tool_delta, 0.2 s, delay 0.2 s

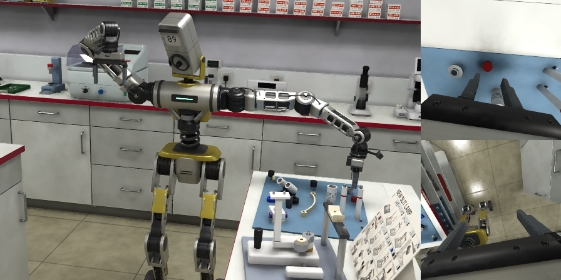R -393 363 2050, 0 100 0, -98 0 17, 110. L 643 753 2019, -1 100 0, -34 0 -94, 46. Base. Camera 846, 1 28 96, 100 -4 0

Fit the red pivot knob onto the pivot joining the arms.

R500500500 L507488528501501498500 B500500500
